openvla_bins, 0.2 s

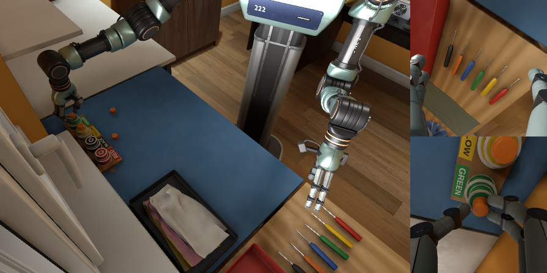R -494 -85 1019, -17 55 82, -46 69 -56, 20, tips 0 -19 145, 12 19 146, -12 18 146. L 301 147 771, -20 87 46, 31 -39 87, 126, tips 0 75 145, 12 -74 147, -12 -74 147. Base. Camera 837, 5 -63 -77

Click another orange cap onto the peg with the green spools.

128 128 128 128 128 128 74 128 126 128 128 128 128 128 130 128 128 128 128 128 128 128 255 128 128 128 128 128 128 128 128 128 128 128 128
